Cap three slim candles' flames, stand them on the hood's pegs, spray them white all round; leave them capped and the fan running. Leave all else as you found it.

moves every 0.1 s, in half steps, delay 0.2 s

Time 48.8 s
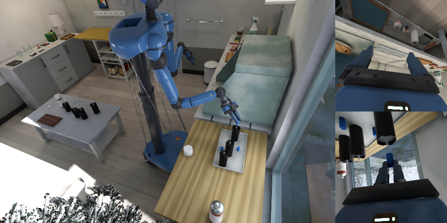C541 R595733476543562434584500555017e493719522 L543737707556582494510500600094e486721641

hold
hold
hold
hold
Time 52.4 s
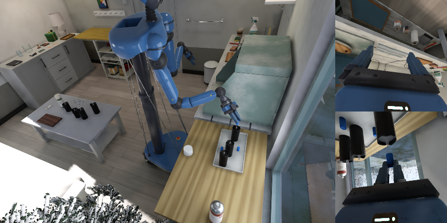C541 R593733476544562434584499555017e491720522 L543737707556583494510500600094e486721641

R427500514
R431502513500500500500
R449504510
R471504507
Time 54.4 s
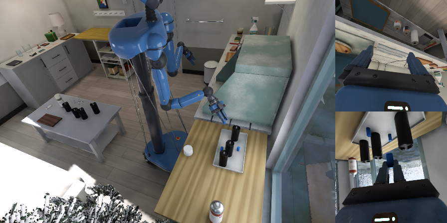C541 R574733480543562435584500555017e473722524 L543737707556582494510500600094e486721641

hold
hold
hold
hold
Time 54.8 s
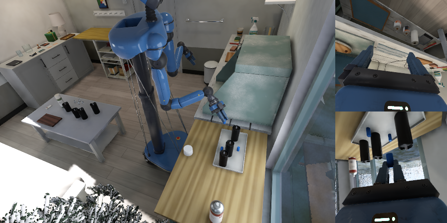C541 R574733480543562435584500555017e473722524 L543737707556582494510500600094e486721641

hold
hold
hold
hold
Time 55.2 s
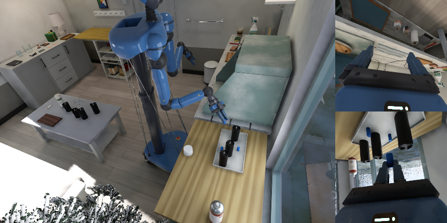C541 R574733480543562435584500555017e473722524 L543737707556582494510500600094e486721641

hold
hold
hold
hold
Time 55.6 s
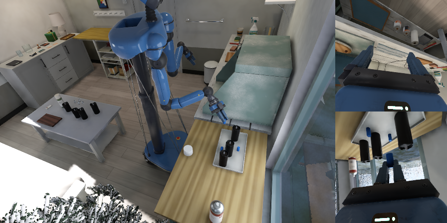C541 R574733480543562435584500555017e473722524 L543737707556582494510500600094e486721641

hold
hold
hold
hold
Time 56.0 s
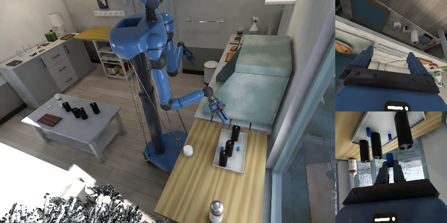C541 R574733480543562435584500555017e473722524 L543737707556582494510500600094e486721641

hold
hold
hold
hold
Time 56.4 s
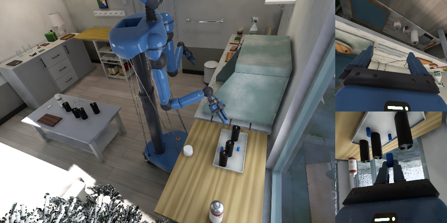C541 R574733480543562435584500555017e473722524 L543737707556582494510500600094e486721641

hold
hold
hold
hold
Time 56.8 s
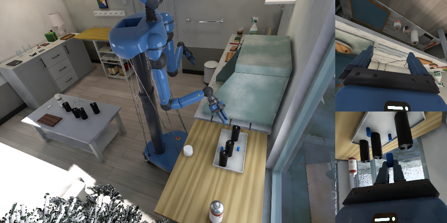C541 R574733480543562435584500555017e473722524 L543737707556582494510500600094e486721641

hold
hold
hold
hold
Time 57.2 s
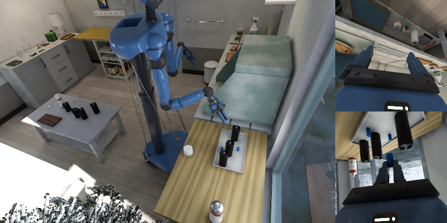C541 R574733480543562435584500555017e473722524 L543737707556582494510500600094e486721641

hold
hold
hold
hold
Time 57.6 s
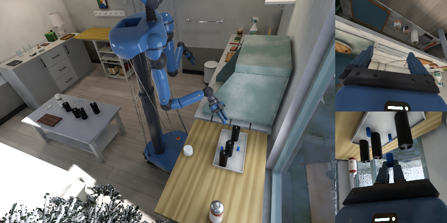C541 R574733480543562435584500555017e473722524 L543737707556582494510500600094e486721641

hold
hold
hold
R491498493
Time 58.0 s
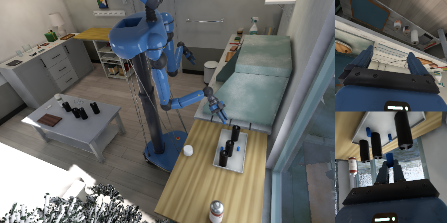C541 R574733480543562435584500555017e473722524 L543737707556582494510500600094e486721641

R481498485500498500500
R467500473
R456500467
R461502472
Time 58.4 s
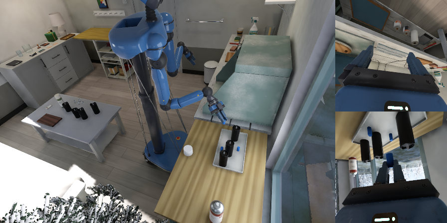C541 R571733478543563435583500555017e469722524 L543737707556583494510500600094e486721641

R475502482
R488500490
hold
hold
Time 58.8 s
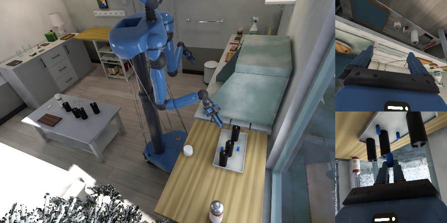C541 R564734472543562435583500556017e464721525 L543737707556582494510500600094e486721641

hold
hold
R500500500500500498500
hold
